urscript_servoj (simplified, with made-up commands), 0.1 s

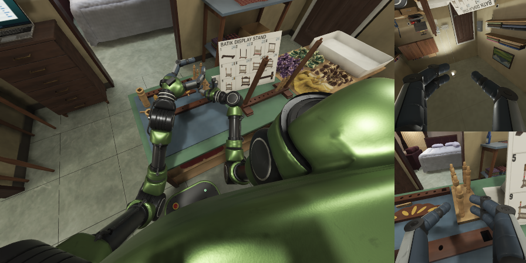R joints 26 2 117 60 -72 51, 630 -350 109, 93 -16 -34, -17 -99 1, 35, tips 0 -27 145, 12 25 147, -12 26 146. L joints -41 13 123 -14 -26 -83, 492 -221 362, 24 -94 23, 91 30 27, 39, tips 0 29 145, 12 -28 146, -12 -27 146. Torso joints 485. Base. Head -26 61. Camera 91 -30 673, 43 -21 -88, -43 -90 0
right: servoj([0.4579, 0.0317, 2.0467, 1.0417, -1.2516, 0.8979])
right: rq_move(184)
right: set_thumb([0.000, -0.027, 0.145])
right: set_index([0.012, 0.025, 0.147])
right: set_middle([-0.012, 0.026, 0.146])
left: servoj([-0.7138, 0.2277, 2.1524, -0.2474, -0.4593, -1.4502])
left: rq_move(175)
left: set_thumb([0.000, 0.029, 0.145])
left: set_index([0.012, -0.028, 0.146])
left: set_middle([-0.012, -0.027, 0.146])
set_torso([0.485])
set_base([0.000, 0.000, 0.0000])
set_head([-0.4489, 1.0668])

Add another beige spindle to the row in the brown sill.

right: servoj([0.4456, 0.0731, 1.9765, 1.0421, -1.2283, 0.8778])
right: rq_move(202)
right: set_thumb([0.000, -0.022, 0.145])
right: set_index([0.012, 0.020, 0.147])
right: set_middle([-0.012, 0.021, 0.146])
set_base([0.000, 0.000, -0.0002])
set_head([-0.4472, 1.0668])
